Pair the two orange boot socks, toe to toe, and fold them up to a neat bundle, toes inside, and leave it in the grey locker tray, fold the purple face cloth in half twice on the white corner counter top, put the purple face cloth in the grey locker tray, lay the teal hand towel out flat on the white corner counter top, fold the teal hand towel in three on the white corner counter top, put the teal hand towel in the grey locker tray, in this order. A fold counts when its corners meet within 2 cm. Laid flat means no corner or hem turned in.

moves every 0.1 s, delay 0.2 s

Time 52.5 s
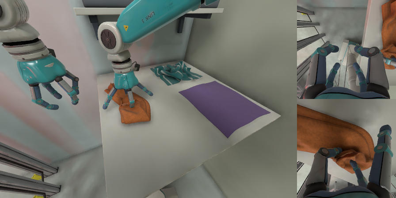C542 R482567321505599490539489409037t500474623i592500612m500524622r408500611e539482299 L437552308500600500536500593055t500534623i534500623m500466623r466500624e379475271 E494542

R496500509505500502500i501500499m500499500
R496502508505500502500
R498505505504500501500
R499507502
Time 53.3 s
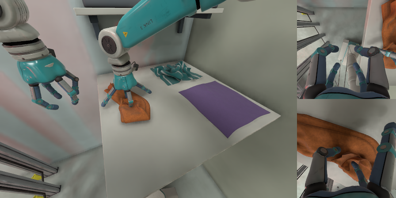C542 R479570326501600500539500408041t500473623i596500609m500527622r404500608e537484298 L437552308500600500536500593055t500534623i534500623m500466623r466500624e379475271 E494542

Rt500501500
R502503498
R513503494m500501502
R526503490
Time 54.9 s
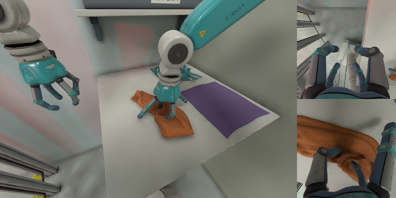C542 R517571312500600500539500408041t500473623i596500609m500527623r404500608e569469307 L437553308500600500536500593055t500534623i534500623m500466623r466500624e379476271 E494542

hold
hold
hold
R502497500
R501492503m500508503
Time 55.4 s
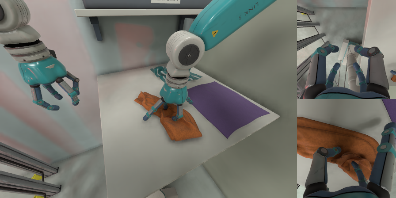C542 R520571310500600500539500408041t500473623i596500609m500528623r404500608e573468307 L437553308500600500536500593055t500534623i534500623m500466623r466500624e379476271 E494542

R498493508
R495496512m500502500
R493498513m500498499
R493498514m500496499
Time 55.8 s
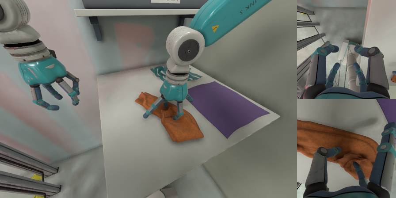C542 R520569312500600500539500408049t500473623i596500609m500535626r404500608e573467307 L437553308500600500536500593055t500534623i534500623m500466623r466500624e379476271 E494542

R494499514m500494498
R494499513m500494498
R496499508m500495498
hold
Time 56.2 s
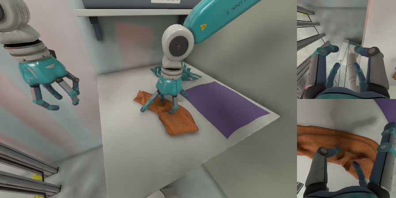C542 R517569319500600500539500408046t500473623i596500609m500532625r404500608e571469307 L437553308500600500536500593055t500534623i534500623m500466623r466500624e379476271 E494542

Rm500498500
hold
hold
R500503500
R500507499
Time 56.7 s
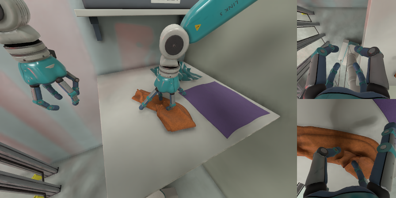C542 R516569321500600500539500408041t500473623i596500609m500528623r404500608e571470307 L437553308500600500536500593055t500534623i534500623m500466623r466500624e379476271 E494542

R504506493500502500500
R507503487500504500500
R509502482500505500500
R510501481500506500500
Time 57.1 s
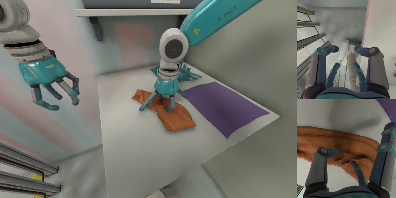C542 R516571320500600500538500408039t500473623i596500609m500525622r404500608e571471307 L437553308500600500536500593055t500534623i534500623m500466623r466500624e379476271 E494542

R508500487m500506502
Rm500507502
Rm500508503
Rm500508503
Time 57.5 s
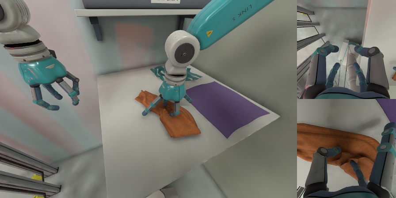C542 R520571314500600500532500405036t500473623i596500609m500522621r404500608e573469307 L437553308500600500536500593055t500534623i534500623m500466623r466500624e379476271 E494542

R500498499t500496500m500513503
R495482503500498500500t500492500m500518502e498485500
R488466509500494500500m500519501e495478501
R476471521501484500500m500510500
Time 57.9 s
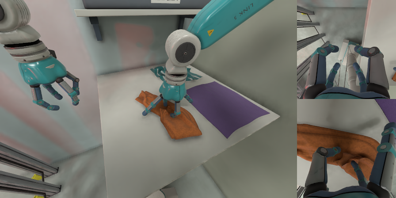C542 R519570314500600500532499405044t500471623i596500609m500528623r404500608e573469307 L437553308500600500536500593055t500534623i534500623m500466623r466500624e379476271 E494542

R468488530500475500500m500498499
R463496536500471500500m500494499
R463500536499471499500
R472506527497478496500m500497500
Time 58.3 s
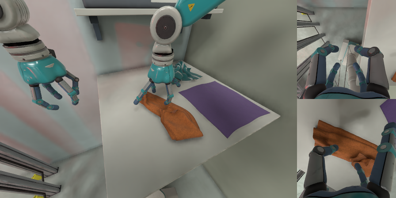C542 R508561324500600500556500417061t500465623i596500609m500540623r404500608e568465307 L437552308500600500536500593055t500534623i534500623m500466623r466500624e379475271 E494542

R481513518495485494500m500498500
R487516513494490493500
R492519507495494494500
R497519502497498495500
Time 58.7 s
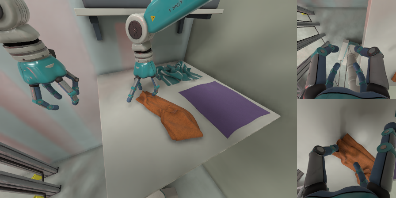C542 R497565335507600494578491438057t500465623i596500609m500535623r404500608e551477304 L437552308500600500536500593055t500534623i534500623m500466623r466500624e379475271 E494542

R500512500
hold
hold
Rt500498501
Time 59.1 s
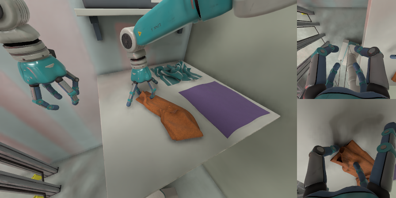C542 R496571336512599491579485441055t500467622i596500609m500535623r404500608e538488297 L437552308500600501536500593055t500534623i534500623m500466623r466500624e379475271 E494542

Rt500502501m500496500
Rt500503501m500495500
hold
Rt500504501m500495500
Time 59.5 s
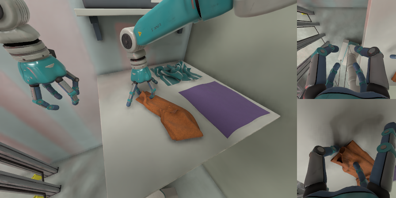C542 R495571337512599491579485441053t500468622i596500609m500533623r404500608e538488297 L437552308500600500536500593055t500534623i534500623m500466623r466500624e379475271 E494542

Rt500504500m500495500
Rt500504500m500495500
Rt500504500m500495500
Rt500503501m500495500
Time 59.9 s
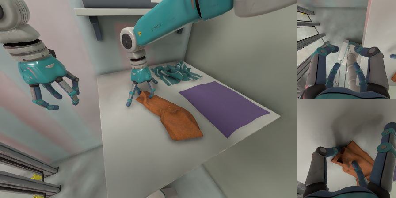C542 R495571337512599491579485441042t500472623i596500609m500528623r404500608e538488297 L437552308500600500536500593055t500534623i534500623m500466623r466500624e379475271 E494542

Rt500503501m500495500
Rt500503501m500495500
Rt500504500m500495500
Rt500504500m500495500
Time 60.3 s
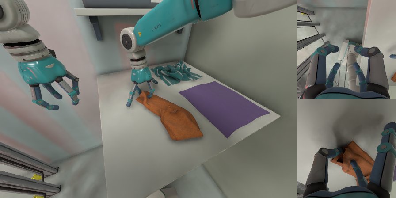C542 R496571336512599491579485441032t500477623i596500609m500522623r404500608e538488297 L437552308500600500536500593055t500534623i534500623m500466623r466500624e379475271 E494542

Rt500504500m500495500
Rt500503501m500495500
Rt500503501m500495500
Rt500504501m500494500
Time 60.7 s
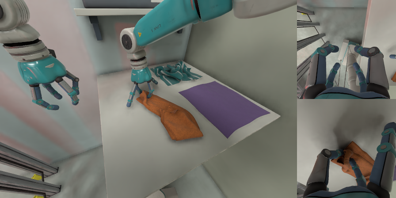C542 R496571336512599491579484441022t500482622i596500609m500517623r404500608e538488297 L437552308500600500536500593055t500534623i534500623m500466623r466500624e379475271 E494542

Rt500504500m500494499
Rt500505500m500494499
Rt500505500m500494499
Rt500505500m500494500
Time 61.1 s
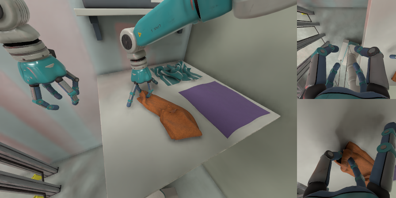C542 R496571336513599491579484441012t500487623i596500609m500512624r404500608e538488297 L437552308500600500536500593055t500534623i534500623m500466623r466500624e379475271 E494542

Rt500505500m500494500
Rt500506499m500498499
Rt500506499
Rt500507499
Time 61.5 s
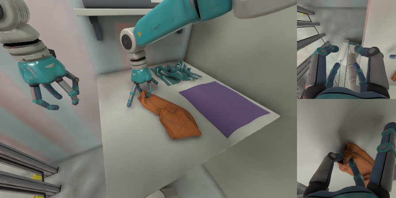C542 R496571336513599491579484441004t500492624i596500609m500509625r404500608e538488297 L437552308500600500536500593055t500534623i534500623m500466623r466500624e379475271 E494542

Rt500506499
hold
Rt500512492i498500502m500482490r502500502
Rt500521484i496500504m500469477r505500504
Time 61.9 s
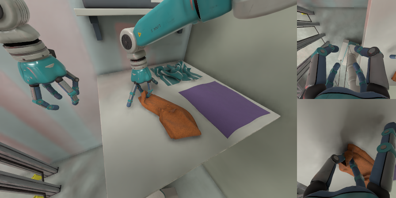C542 R496571336513599491579484441002t500496624i596500609m500511624r404500608e538488297 L437552308500600500536500593055t500534623i534500623m500466623r466500624e379475271 E494542

Rt500527476i495500504m500461465r505500504
Rt500527477i494500504r505500504
Ri495500504m500462467r505500504
Ri494500504r505500504
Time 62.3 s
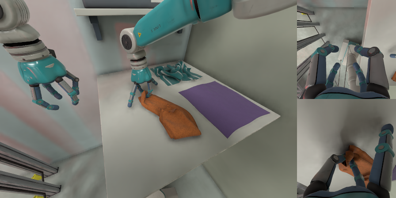C542 R496571336513599491579484441000t500497623i592500612m500510623r408500612e538488297 L437552308500600500536500593055t500534623i534500623m500466623r466500624e379475271 E494542

Ri494500504r506500504
R502500499i494500504r506500504
Ri494500503r505500503
Ri494500503r505500503
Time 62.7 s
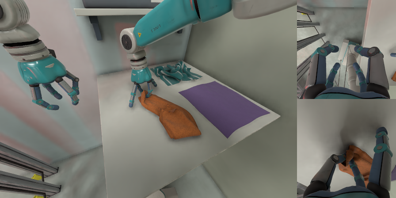C542 R496572336513599491579484441000t500497623i585500617m500510623r414500617e538488297 L437552308500600500536500593055t500534623i534500623m500466623r466500624e379475271 E494542

hold
Ri495500502
Rr502500501
R502501499
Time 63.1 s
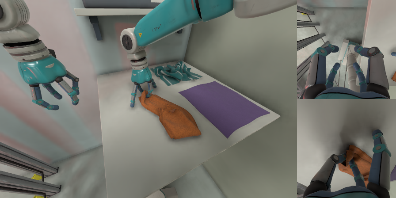C542 R496572336513599491579484441000t500497623i579500620m500510623r419500620e539488297 L437552308500600500536500593055t500534623i534500623m500466623r466500624e379475271 E494542

hold
Rr502500501
hold
hold
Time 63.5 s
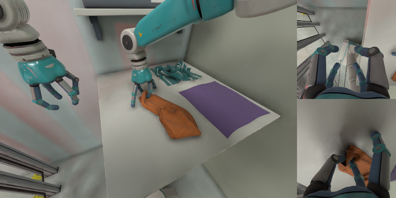C542 R496572336513599491579484441000t500497623i576500621m500510623r421500620e539488298 L437552308500600500536500593055t500534623i534500623m500466623r466500624e379475271 E494542

R502501499
hold
hold
hold
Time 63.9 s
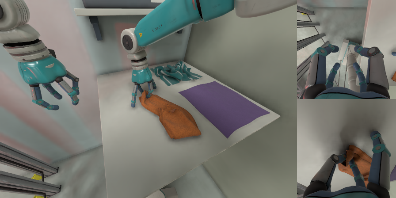C542 R496572336513599491579484441000t500497623i576500621m500510623r422500621e539488298 L437552308500600500536500593055t500534623i534500623m500466623r466500624e379475271 E494542

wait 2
R504492497503500502500
R507482493506500505500
R508475492507500506500
R508470489508500507500
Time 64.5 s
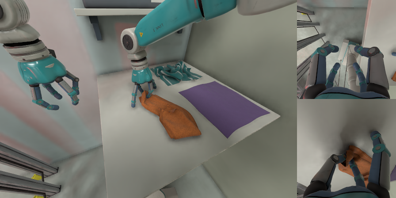C542 R497571335512599492579486441000t500497623i576500621m500510623r422500621e542486299 L437552308500600500536500593055t500534623i534500623m500466623r466500624e379475271 E494542

R509464486509500509500
R508469488507500508500
R505485493
hold
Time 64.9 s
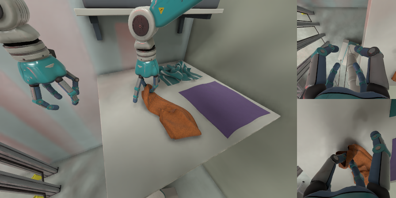C542 R500559331501600504580501440000t500497623i576500621m500510623r422500621e558468306 L437552308500600500536500593055t500534623i534500623m500466623r466500624e379475271 E494542

R499499500
hold
hold
hold
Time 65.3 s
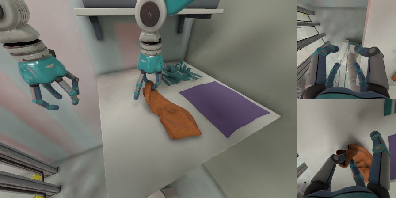C542 R501555330498600506580505440000t500497623i576500621m500510623r422500621e562464307 L437552308500600500536500593055t500534623i534500623m500466623r466500624e379475271 E494542

hold
R510491486
R520484473501500500500
R525483467
R524488467500502501500
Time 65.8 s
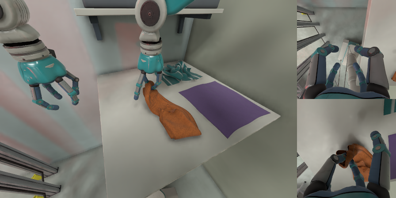C543 R503554328498600506580505440000t500497623i576500621m500510623r422500621e563463307 L437552308500600500536500593055t500534623i534500623m500466623r466500624e379475271 E494542

R523495469501512502500
R522501470501523503500e516490498
R521507471502528504500e511496498
R520512472502530504500 Le499498500
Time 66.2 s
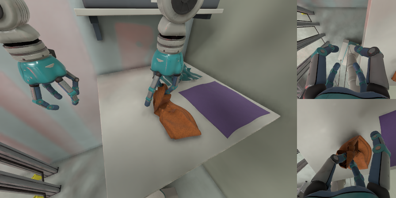C542 R513550314497600508575507434000t500497623i576500621m500510623r422500621e573454306 L437552308500600500536500593055t500534623i534500623m500466623r466500624e379475271 E494542

R519516474501528504500
R517516478501524503500
R513516482501514501500 L500499499
R509514487501505500500
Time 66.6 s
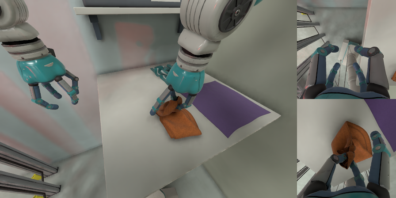C542 R522554303496599512542513410000t500497623i576500621m500510623r422500621e579454306 L437552308500600501536499593055t500534623i534500623m500466623r466500624e379474271 E494542

R507515490
R506514491
R504508494
hold
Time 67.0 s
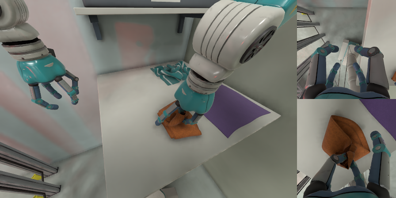C542 R526561297496599513530514406000t500497623i576500621m500510623r422500621e582462306 L437552308500600500536500593055t500534623i534500623m500466623r466500624e379474271 E494542

R500499499
hold
hold
hold
hold
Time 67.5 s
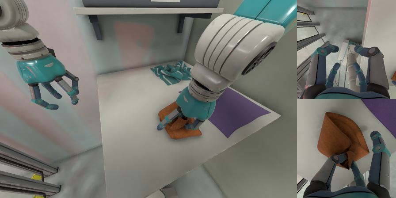C542 R527564295496599513530514406000t500497623i576500621m500510623r422500621e582464306 L437552308500600500536500593055t500534623i534500623m500466623r466500624e379474271 E494542

hold
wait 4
R501499499t500525479m500464469
R501499498t500511489i506500497m500478483r495500497
R501499497t500486499i514500492m500508498r490500494
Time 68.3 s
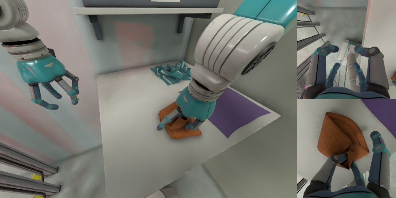C542 R527564295496599513530514406000t500497623i576500621m500510623r422500621e582464306 L437552308500600500536500593055t500534623i534500623m500466623r466500624e379474271 E494542

R501499497t500465501i517500490m500529500r484500489
R501498496t500466501i514500490m500534501r486500490
R502498494501500501500t500476500i509500493m500526502
R503497491502500501500t500492499m500511500
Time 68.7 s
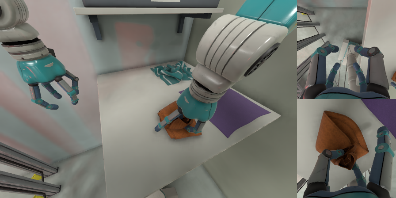C542 R528564295496599513530514406035t500475624i590500614m500523622r410500614e582464306 L437552308500600500536500593055t500534623i534500623m500466623r466500624e379474271 E494542

R504497488e501501500
R503497487502500501500r499500499e500502500
R503497487503500501500e500504500
R504497487503500500500
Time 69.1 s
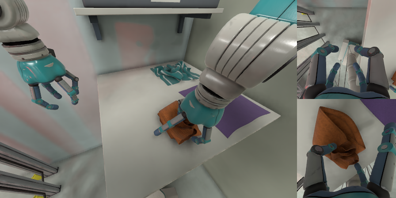C542 R529563291495599515530516406067t500460623i596500609m500540623r404500609e583465306 L437552308500600500536500593055t500534623i534500623m500466623r466500624e379475271 E494542

R504496487502500500500
R503493489502500501500
R502489493
R501486497
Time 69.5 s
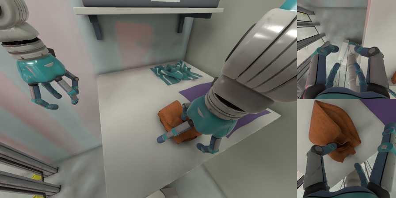C542 R531562285494598519530520407067t500460623i596500609m500540623r405500610e583467306 L437552308500600500536500593055t500534623i534500623m500466623r466500624e379474271 E494542

R499485501
R499490501
hold
hold
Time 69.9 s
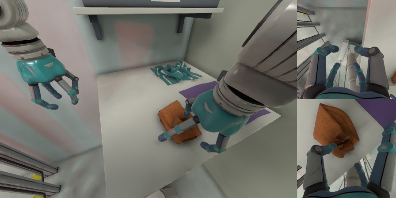C542 R531557285494598520530521407067t500460623i596500609m500540623r405500610e585464306 L437552308500600500536500593055t500534623i534500623m500466623r466500624e379474271 E494542

R498499509499500499500t500496500m500504500e498494500
R497501518498500499500t500495500m500505500e499490500
R497506517498500499500
R499513510
